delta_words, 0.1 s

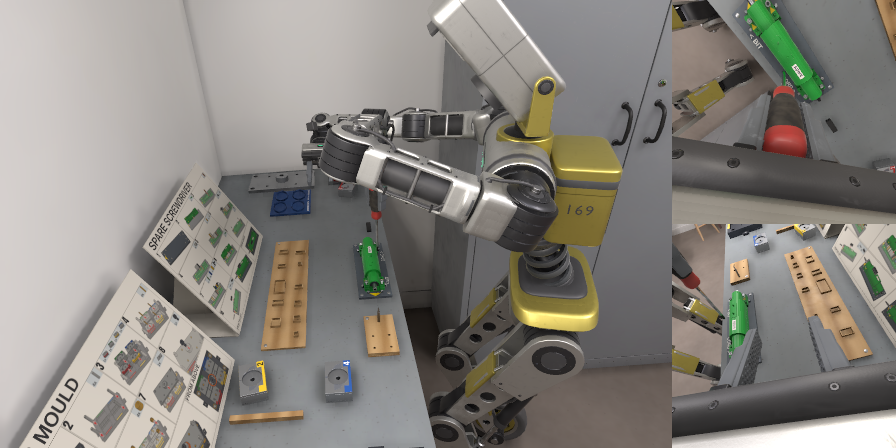R -83 566 1165, -5 47 -88, -100 0 5, 50. L 63 554 991, 0 100 0, -67 0 74, 29. Base. Camera 758, -4 52 85, 100 7 0

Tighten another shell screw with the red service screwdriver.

R right 0 L right 1 near 21 ccw 28 close 7 B500500500
